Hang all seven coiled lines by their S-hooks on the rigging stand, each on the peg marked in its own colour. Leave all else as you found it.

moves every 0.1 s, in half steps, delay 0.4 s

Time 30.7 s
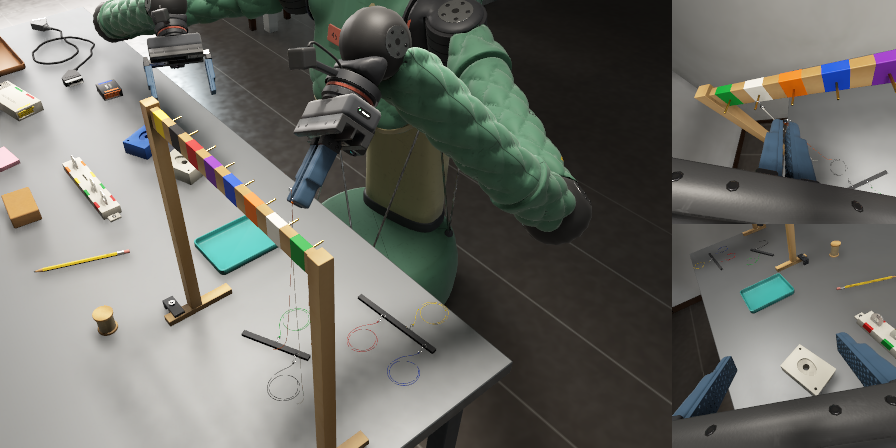C541 R421675552523558422405496469110e345695691 L490620398458556429451552570005e595679466

hold
hold
hold
hold
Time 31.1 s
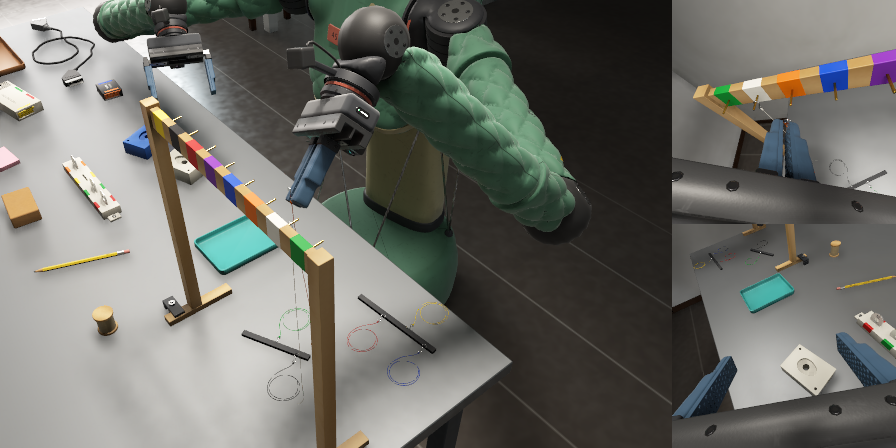C541 R421675552523558422405496469110e345695691 L490620398458556429451552570005e595679466

hold
hold
hold
hold
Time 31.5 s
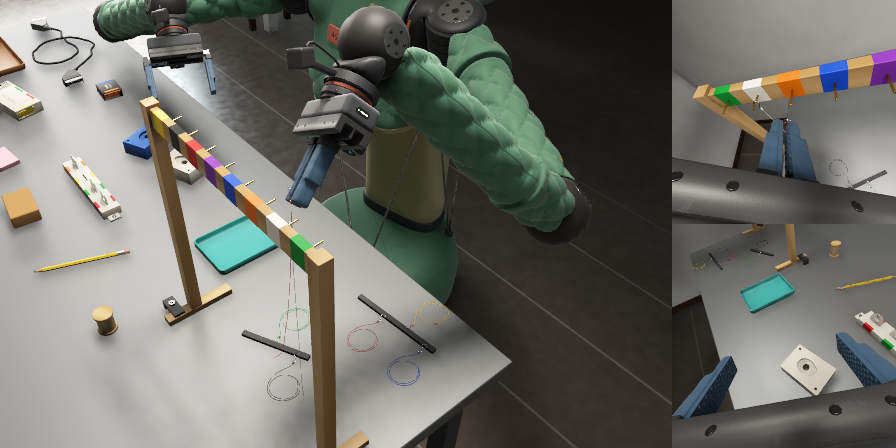C541 R421675552523558422405496469110e345695691 L490620398458556429451552570005e595679466

hold
hold
hold
hold
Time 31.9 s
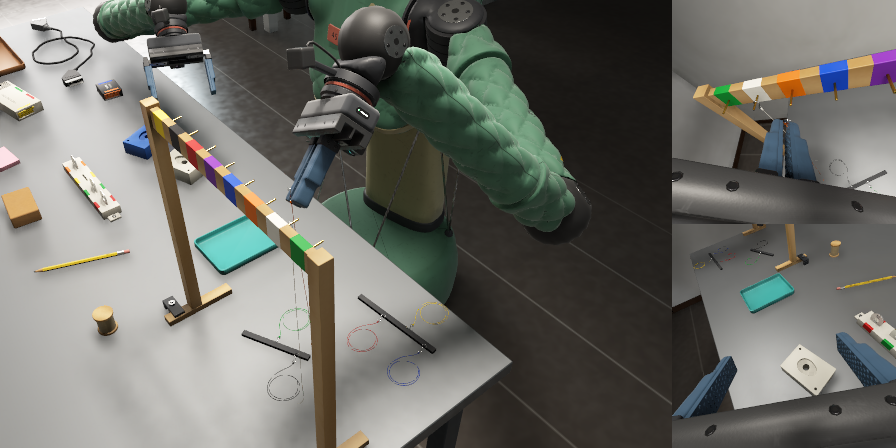C541 R421675552523558422405496469110e345695691 L490620398458556429451552570005e595679466

hold
hold
hold
hold
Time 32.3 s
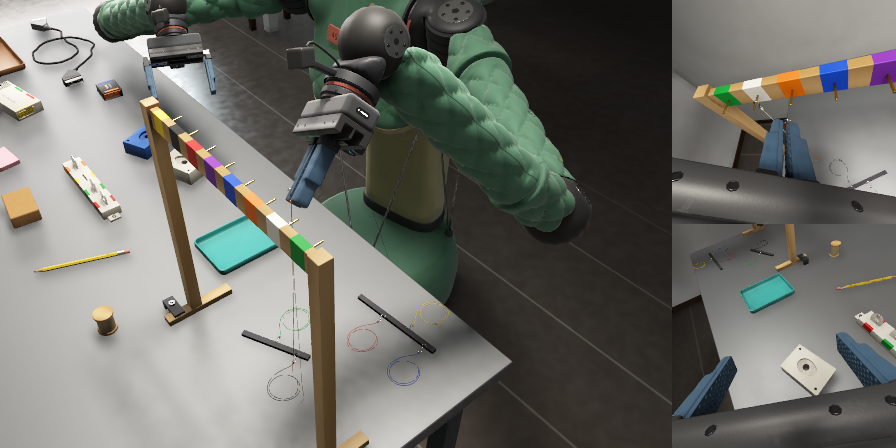C541 R421675552523558422405496469110e345695691 L490620398458556429451552570005e595679466

hold
hold
hold
hold
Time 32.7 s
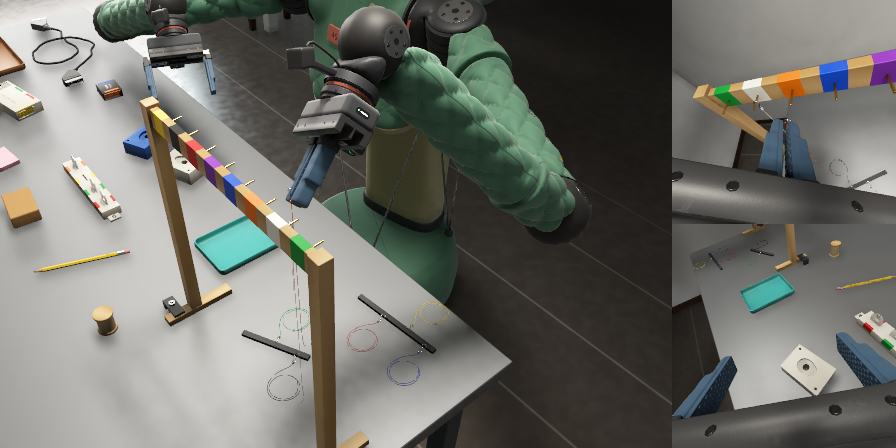C541 R421675552523558422405496469110e345695691 L490620398458556429451552570005e595679466

hold
hold
hold
hold
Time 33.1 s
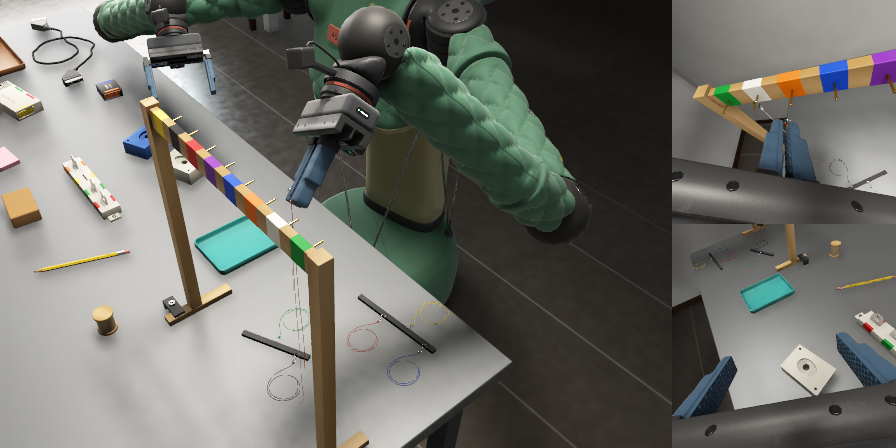C541 R421675552523558422405496469110e345695691 L490620398458556429451552570005e595679466

hold
hold
hold
hold
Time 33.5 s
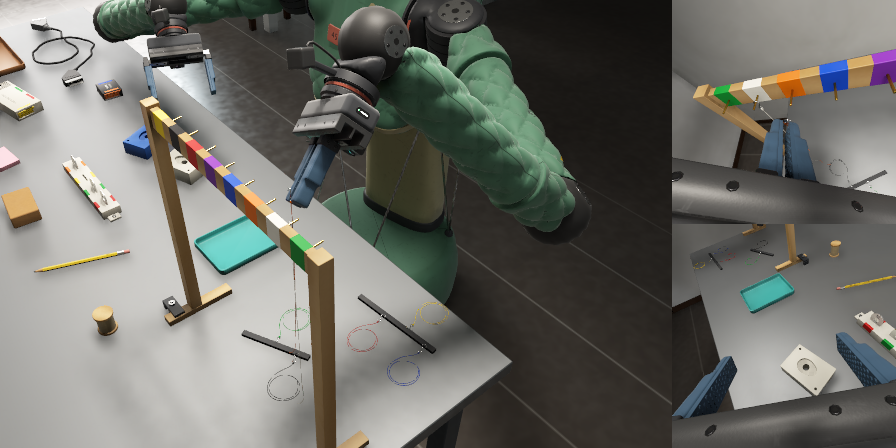C541 R421675552523558422405496469110e345695691 L490620398458556429451552570005e595679466

hold
hold
L491496496
L481498493
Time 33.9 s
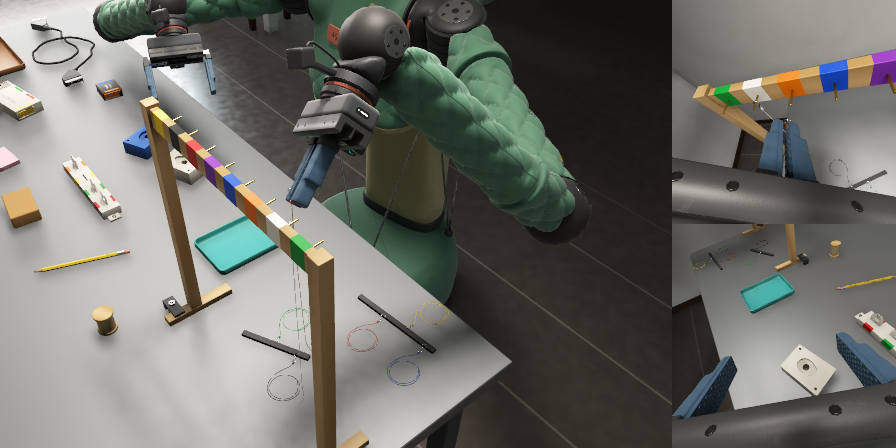C541 R421675552523558422405496469110e345695691 L490620398458556429451552570005e595679466

L477498489
L478498488
L484500489
L489500493
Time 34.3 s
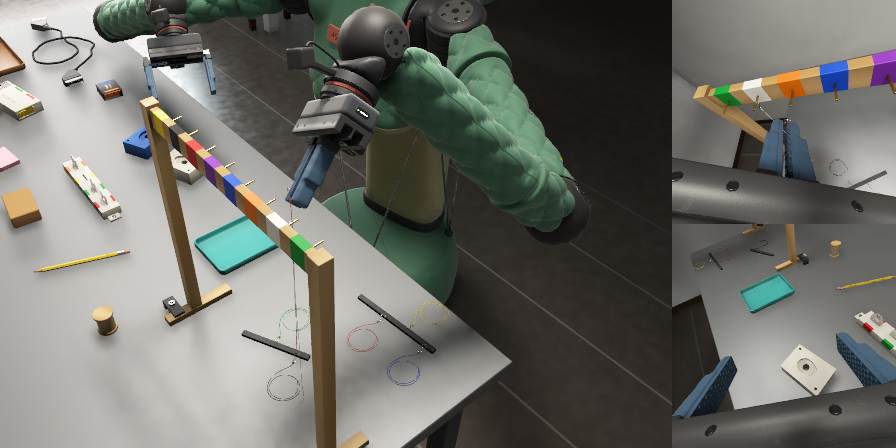C541 R421675552523558422405496469110e345695691 L489620397458556429451552570005e594679466

L493498497
hold
hold
hold
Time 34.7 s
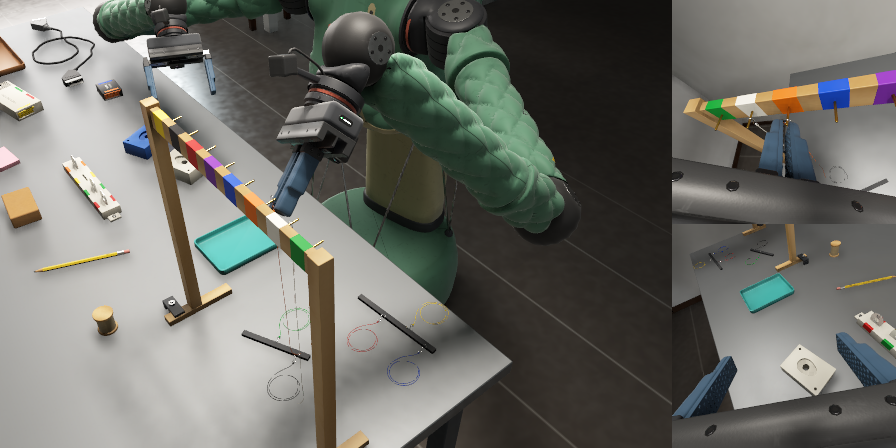C541 R421675552523558422405496469110e345695691 L484621394458557429451552570005e590678465

hold
L499498503
hold
hold
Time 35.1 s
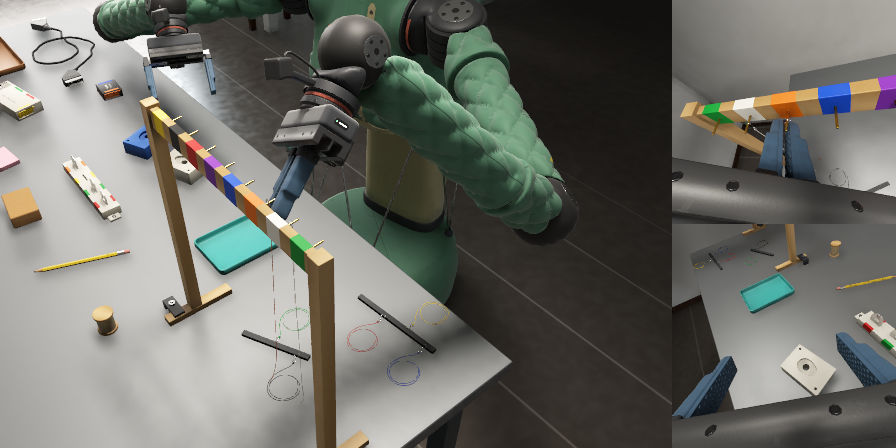C541 R421675552523558422405496469110e345695691 L484621394458556429451552570005e590678465

hold
hold
hold
hold
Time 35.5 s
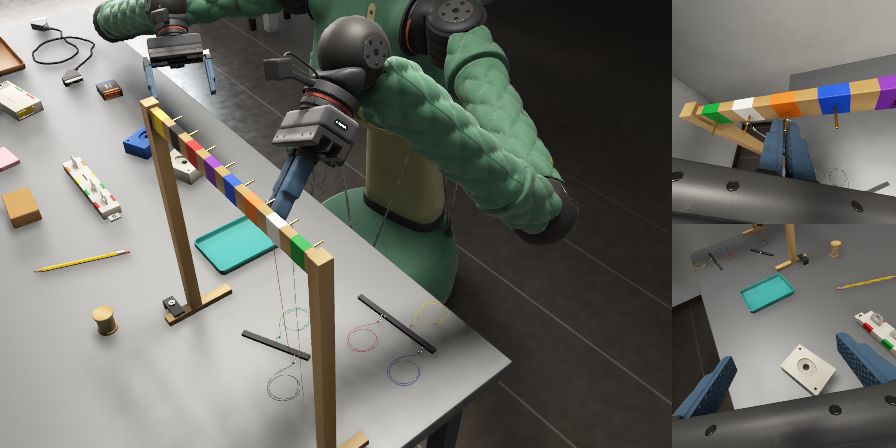C541 R421675552523558422405496469110e345695691 L483621394458556429451552570005e589679465

hold
hold
hold
hold
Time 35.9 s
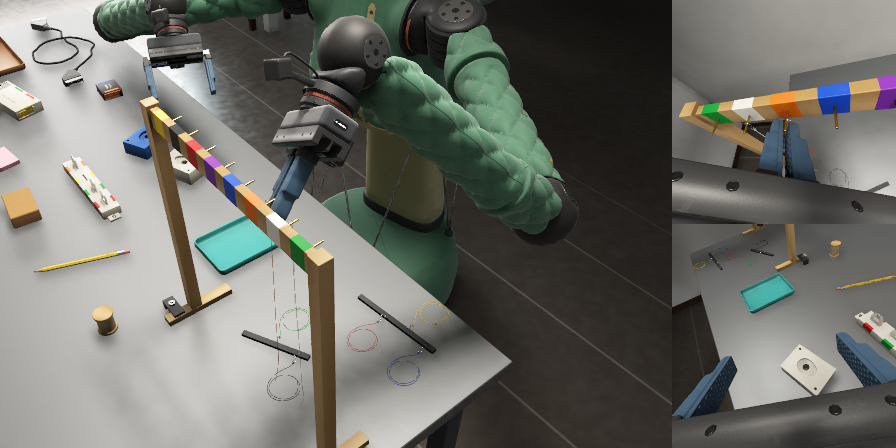C541 R421675552523558422405496469110e345695691 L483621394458556429451552570005e589679465

hold
hold
hold
hold
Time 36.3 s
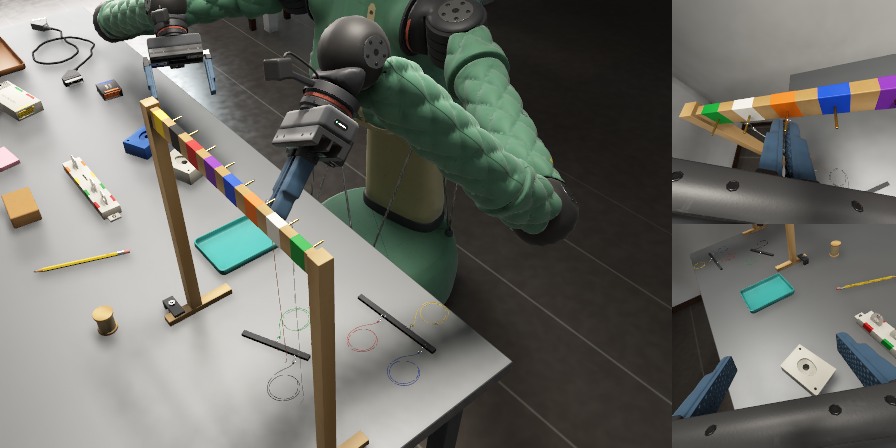C541 R421675552523558422405496469110e345695691 L483621394458556429451552570005e589679465

hold
hold
hold
hold
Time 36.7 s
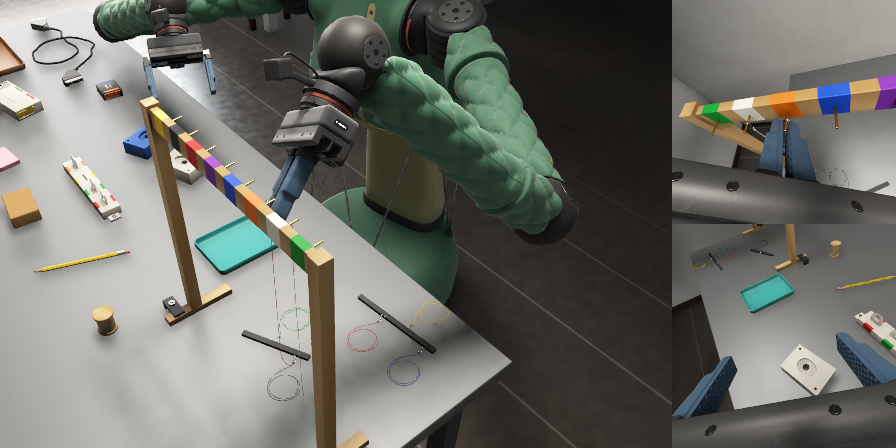C541 R421675552523558422405496469110e345695691 L483621394458556429451552570005e589679465

hold
hold
hold
hold
